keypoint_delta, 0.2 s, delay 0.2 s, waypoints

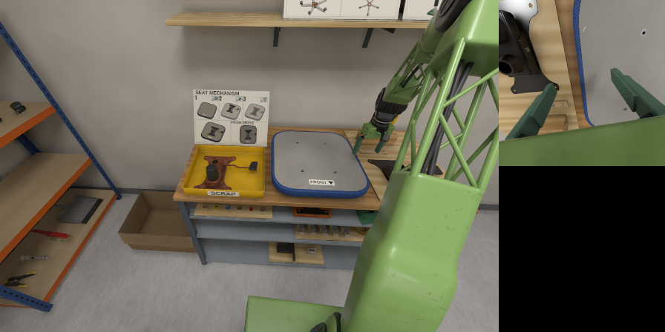R 533 593 719, 0 100 0, -99 0 -12, 99. Base. Camera 1534, 0 69 72, 100 0 0

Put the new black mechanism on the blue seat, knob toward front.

R500500500 B502444413
